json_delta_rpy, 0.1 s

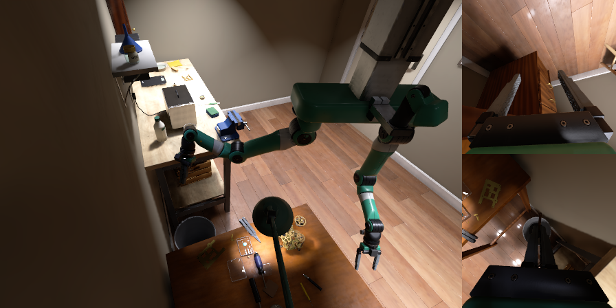R 62 -731 994, 37 -20 -91, -47 -88 1, 3. L 329 200 637, 48 0 -88, 0 100 0, 80. Base. Camera 746 -509 1845, -72 1 -70, 0 100 1

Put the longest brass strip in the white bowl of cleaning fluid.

{"right": {"position": {"x": -6.6, "y": -3.1, "z": 8.2}, "rotation": {"roll": 0.4, "pitch": -0.2, "yaw": -1.4}, "grip": 0.00}}
